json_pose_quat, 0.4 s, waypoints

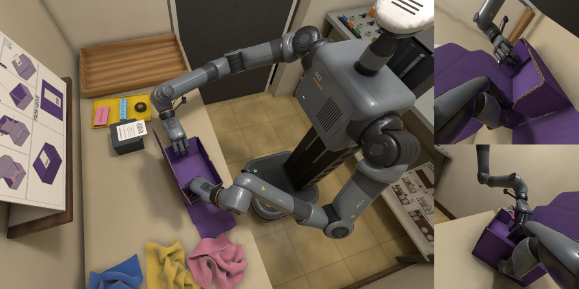R 598 -108 43, -4 32 -95, -13 94 32, 27, tips 17 28 123, 26 71 125, 6 72 125, -15 72 121. L 602 101 50, 42 -4 -91, -44 86 -24, 0, tips 15 -40 122, 24 -53 125, 6 -54 124, -13 -55 121. Base. Camera 617 345 857, -17 -46 -87, -96 29 4
{"right": {"position": [0.598, -0.108, 0.043], "rotation": [0.011, 0.067, -0.984, -0.162], "gripper": 0.027, "thumb": [0.017, 0.028, 0.123], "index": [0.026, 0.071, 0.125], "middle": [0.006, 0.072, 0.125], "ring": [-0.015, 0.072, 0.121]}, "left": {"position": [0.602, 0.101, 0.050], "rotation": [0.203, -0.251, 0.943, -0.074], "gripper": 0.000, "thumb": [0.015, -0.040, 0.122], "index": [0.024, -0.053, 0.125], "middle": [0.006, -0.054, 0.124], "ring": [-0.013, -0.055, 0.121]}, "base": [0.000, 0.000, 0.000]}

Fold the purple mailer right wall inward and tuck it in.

{"right": {"position": [0.599, -0.108, 0.042], "rotation": [0.012, 0.066, -0.984, -0.163], "gripper": 0.032, "thumb": [0.017, 0.026, 0.123], "index": [0.026, 0.073, 0.125], "middle": [0.006, 0.075, 0.125], "ring": [-0.015, 0.075, 0.121]}, "left": {"position": [0.602, 0.101, 0.039], "rotation": [0.196, -0.253, 0.945, -0.071], "thumb": [0.021, -0.067, 0.109], "index": [0.022, -0.032, 0.115], "middle": [0.006, -0.046, 0.120], "ring": [-0.013, -0.048, 0.119]}, "base": [0.000, 0.000, -0.001]}
